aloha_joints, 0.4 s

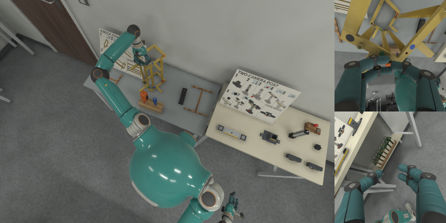R joints -54 7 35 127 -87 37 -110, 120 -469 74, 81 -6 -58, -46 -69 -56, 34, tips 0 -26 145, 12 25 146, -12 25 146. L joints 63 105 -43 83 118 -102 115, 374 519 359, -8 -22 -97, 39 -90 18, 0, tips 0 10 130, 12 -9 131, -12 -3 128. Torso joints 465. Base. Camera -40 -12 1295, 26 20 -94, 64 -77 1
[1.107, 1.839, -0.755, 1.451, 2.062, -1.785, 2.011, 0.00, 0.000, 0.010, 0.130, 0.012, -0.009, 0.131, -0.012, -0.003, 0.128, -0.946, 0.114, 0.605, 2.212, -1.519, 0.653, -1.913, 0.27, 0.000, -0.026, 0.145, 0.012, 0.025, 0.146, -0.012, 0.025, 0.146, 0.465, 0.000, 0.000, 0.000]

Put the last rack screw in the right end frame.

[1.107, 1.839, -0.755, 1.452, 2.063, -1.784, 2.011, 0.10, 0.000, 0.016, 0.130, 0.012, -0.014, 0.131, -0.012, -0.013, 0.130, -0.946, 0.114, 0.605, 2.212, -1.519, 0.653, -1.914, 0.27, 0.000, -0.026, 0.145, 0.012, 0.025, 0.146, -0.012, 0.024, 0.147, 0.465, 0.000, 0.000, 0.000]
